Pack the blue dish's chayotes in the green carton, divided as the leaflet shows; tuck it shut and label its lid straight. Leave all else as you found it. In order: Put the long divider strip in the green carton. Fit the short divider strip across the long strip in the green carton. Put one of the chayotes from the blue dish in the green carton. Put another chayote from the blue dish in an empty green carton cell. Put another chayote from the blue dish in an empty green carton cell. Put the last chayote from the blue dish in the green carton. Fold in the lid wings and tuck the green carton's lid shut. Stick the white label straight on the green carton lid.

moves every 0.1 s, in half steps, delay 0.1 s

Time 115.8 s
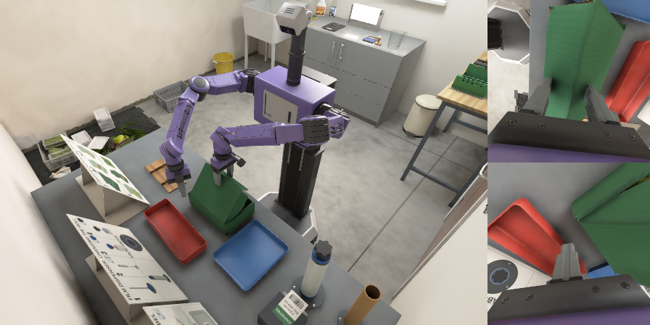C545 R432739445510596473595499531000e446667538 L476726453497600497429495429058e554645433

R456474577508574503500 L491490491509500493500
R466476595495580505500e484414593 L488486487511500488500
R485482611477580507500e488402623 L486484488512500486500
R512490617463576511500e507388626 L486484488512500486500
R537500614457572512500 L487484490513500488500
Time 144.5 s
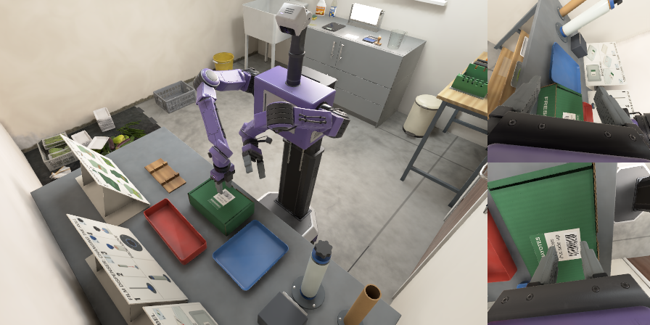C545 R474738453500600500570500571053e458653529 L510728462514536408444426463094e530649459

R452368500502500500526
R460392499
R476432499
R488464500
hold
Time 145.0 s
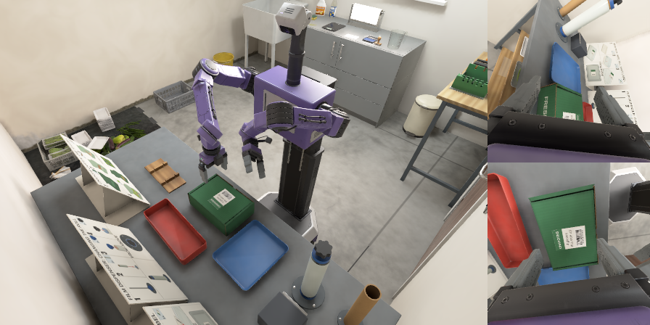C545 R467716453500600500570500571094e457645534 L510728462514536408444426463094e529649459

hold
hold
hold
hold
hold
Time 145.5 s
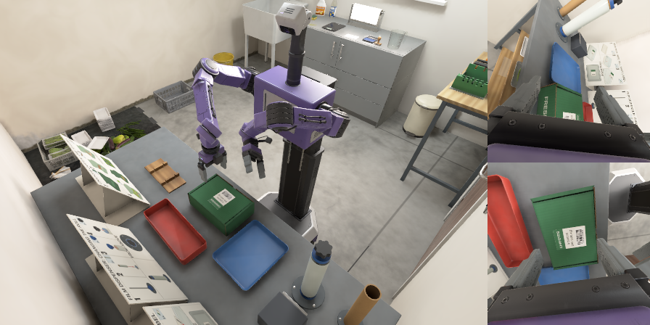C545 R466715453500600501570500571094e458645534 L510728462514536408444426463094e529649459

hold
hold
hold
hold
hold
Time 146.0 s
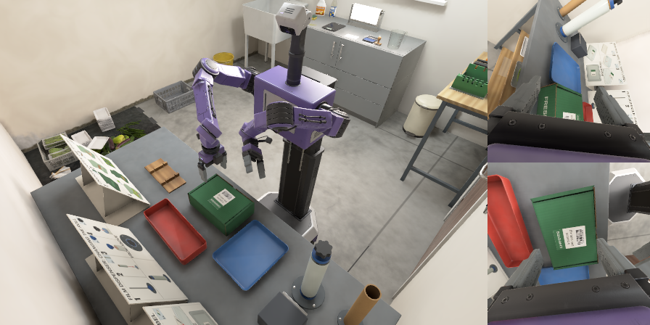C545 R466715453500600501570500571094e458645534 L510728462514536408444426463094e529649459

done
